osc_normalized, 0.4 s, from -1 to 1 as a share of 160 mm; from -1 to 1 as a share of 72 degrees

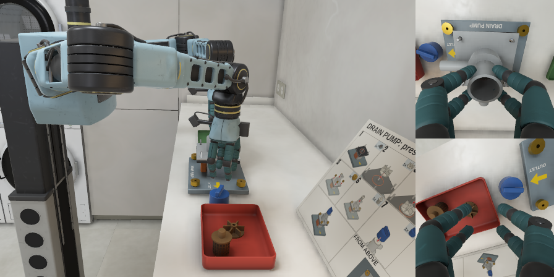R 449 -236 141, 0 0 -100, 34 94 0, 35, tips 19 -26 131, 19 26 131, -19 26 131, -19 -25 131. L 448 0 177, 3 0 -100, -2 100 0, 20, tips 20 18 129, 19 -19 130, -19 -20 130, -19 20 130. Base. Camera 377 -920 463, 4 94 -34, 100 -3 4

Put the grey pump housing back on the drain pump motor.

[-0.002, 0.000, 0.001, 0.000, 0.000, 0.000, 0.37, 0.000, 0.000, 0.000, 0.000, 0.000, 0.000, 0.000, 0.000, 0.000, 0.000, 0.000, 0.000, -0.004, 0.000, -0.071, 0.000, 0.000, 0.000, 0.90, 0.000, 0.000, 0.000, 0.006, 0.001, -0.001, 0.000, 0.001, -0.007, 0.000, 0.000, 0.000, 0.000, 0.000, 0.000]
